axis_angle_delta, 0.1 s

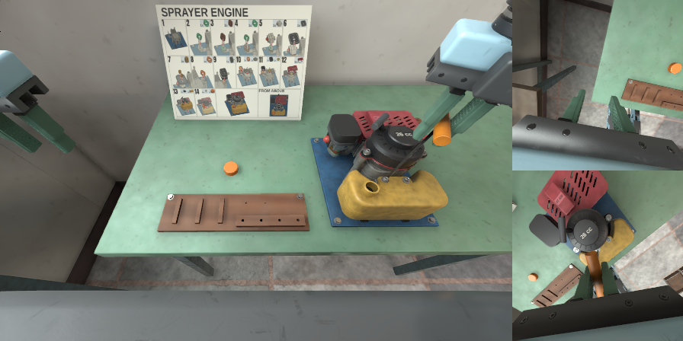R 412 -251 209, 0 0 -100, -50 -87 0, 15. L 414 320 188, 0 1 -100, 0 -100 -1, 44. Base. Head 0 54. Camera 212 0 398, 58 0 -81, 0 -100 0

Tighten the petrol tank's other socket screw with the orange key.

right rotation: 0.00 0.00 1.00 26.5; gripper: 0.0
left position: 0.0 0.0 0.0
base: 0.0 0.0 0.0
